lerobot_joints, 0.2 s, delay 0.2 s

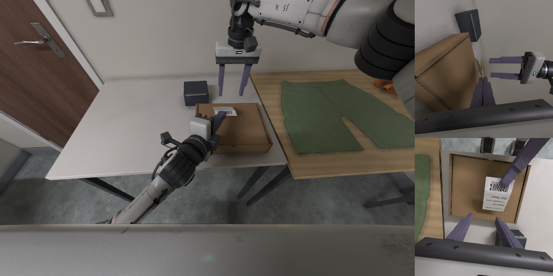R joints 104 8 -107 49 -71 87 39, 600 -90 157, 1 0 -100, -1 100 0, 68. L joints 9 9 -48 126 -20 -55 -53, 486 -50 145, 87 -44 -23, 26 1 97, 0. Torso joints 329. Base. Head 0 54. Camera 143 0 488, 58 0 -81, 0 -100 0
{"right_j1.pos": 103.5, "right_j2.pos": 7.8, "right_j3.pos": -106.9, "right_j4.pos": 49.3, "right_j5.pos": -70.6, "right_j6.pos": 87.4, "right_j7.pos": 38.8, "right_grip.pos": 53, "left_j1.pos": 9.3, "left_j2.pos": 9.3, "left_j3.pos": -47.9, "left_j4.pos": 125.7, "left_j5.pos": -19.9, "left_j6.pos": -54.7, "left_j7.pos": -53.2, "left_grip.pos": 0, "t1.pos": 329.2, "forward.pos": 0.0, "left.pos": 0.0, "turn_left.pos": 0.0, "pan.pos": 0.1, "tilt.pos": 54.4}

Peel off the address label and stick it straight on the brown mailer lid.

{"right_j1.pos": 103.5, "right_j2.pos": 7.8, "right_j3.pos": -106.8, "right_j4.pos": 49.2, "right_j5.pos": -70.4, "right_j6.pos": 87.7, "right_j7.pos": 38.7, "right_grip.pos": 53, "left_j1.pos": 8.1, "left_j2.pos": 5.7, "left_j3.pos": -50.1, "left_j4.pos": 120.7, "left_j5.pos": -25.8, "left_j6.pos": -50.8, "left_j7.pos": -51.3, "left_grip.pos": 0, "t1.pos": 329.3, "forward.pos": -0.2, "left.pos": 0.0, "turn_left.pos": 0.0, "pan.pos": 0.0, "tilt.pos": 54.3}
